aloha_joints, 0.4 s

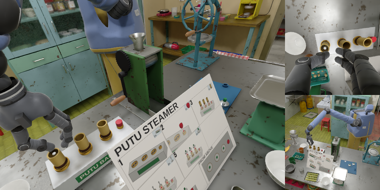R joints 31 123 -75 75 -60 41 14, 129 -1094 191, 3 8 -100, 74 67 7, 16, tips 0 -20 177, 15 18 178, -15 18 178. Torso joints 646. Base. Camera 469 -1295 529, -23 77 -59, 97 20 -11
[0.545, 2.145, -1.302, 1.304, -1.045, 0.711, 0.248, 0.10, 0.000, -0.020, 0.177, 0.015, 0.018, 0.178, -0.015, 0.018, 0.178, 0.646, 0.000, 0.000, 0.000]

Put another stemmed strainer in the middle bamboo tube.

[0.508, 2.143, -1.141, 1.478, -1.068, 0.616, 0.299, 0.11, 0.000, -0.020, 0.177, 0.015, 0.019, 0.178, -0.015, 0.018, 0.178, 0.646, 0.000, 0.000, 0.000]
